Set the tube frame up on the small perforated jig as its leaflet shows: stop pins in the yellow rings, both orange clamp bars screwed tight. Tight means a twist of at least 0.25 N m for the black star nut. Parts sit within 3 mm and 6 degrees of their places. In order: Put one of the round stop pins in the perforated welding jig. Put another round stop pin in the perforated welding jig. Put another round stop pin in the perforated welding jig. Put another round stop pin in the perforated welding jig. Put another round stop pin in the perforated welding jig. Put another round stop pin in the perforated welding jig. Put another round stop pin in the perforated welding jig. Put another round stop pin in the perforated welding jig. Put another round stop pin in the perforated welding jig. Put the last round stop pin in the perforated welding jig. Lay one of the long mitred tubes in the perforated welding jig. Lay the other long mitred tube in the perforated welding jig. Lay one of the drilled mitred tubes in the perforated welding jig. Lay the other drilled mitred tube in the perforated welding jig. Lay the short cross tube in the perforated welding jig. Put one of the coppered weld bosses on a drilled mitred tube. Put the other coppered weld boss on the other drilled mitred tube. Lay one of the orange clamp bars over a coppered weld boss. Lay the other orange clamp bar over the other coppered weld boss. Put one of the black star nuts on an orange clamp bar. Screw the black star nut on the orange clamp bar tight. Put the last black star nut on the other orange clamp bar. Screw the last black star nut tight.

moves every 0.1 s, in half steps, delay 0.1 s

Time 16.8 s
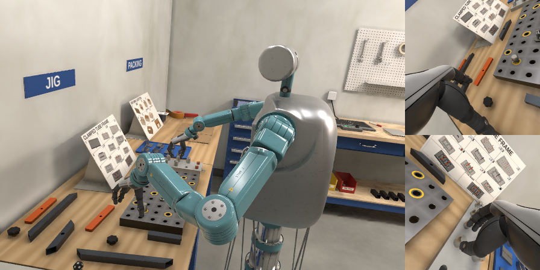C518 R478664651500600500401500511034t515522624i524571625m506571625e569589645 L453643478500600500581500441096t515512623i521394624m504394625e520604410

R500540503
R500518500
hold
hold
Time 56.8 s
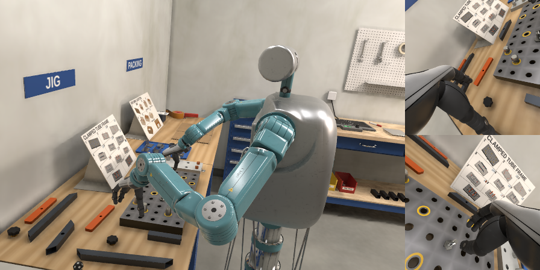C518 R473656592500600500405500531031t515524625i524570625m507570626e546586634 L453643478500600500581500441096t515512623i521394624m504394625e520604410

R479496552500506500500e507490510
R487498534
R493500515
R498500504
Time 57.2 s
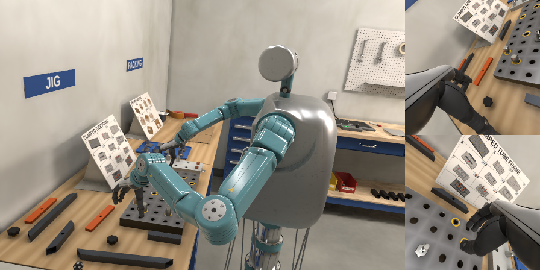C518 R469655603500600500406500535031t515524625i524570625m507570626e548584636 L453643478500600500581500441096t515512623i521394624m504394625e520604410

hold
hold
B500497502
B500489507
R501500502 B500478515
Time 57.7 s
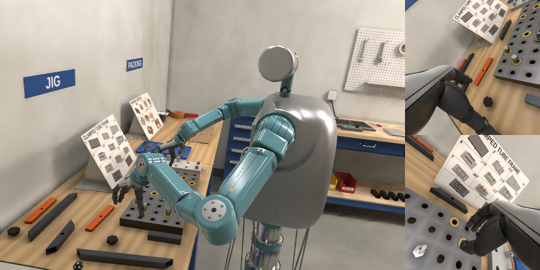C518 R468655604500600500406500535031t515524625i524570625m507570626e548584636 L453643478500600500581500441096t515512623i521394624m504394625e520604410

B501466523
B501456529
B502448534
B502441539
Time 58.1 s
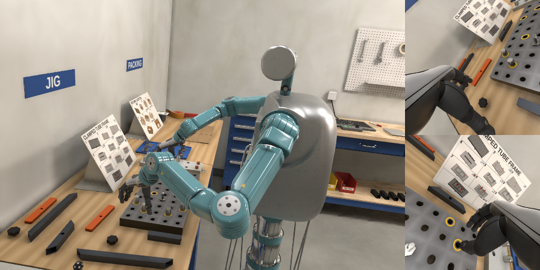C518 R467655608500600500405500530031t515524625i524570625m507570626e544584647 L458643482500600500584500445096t515512623i521394624m504394625e531604420

B502437542
B502436543
B503437542
B503439541
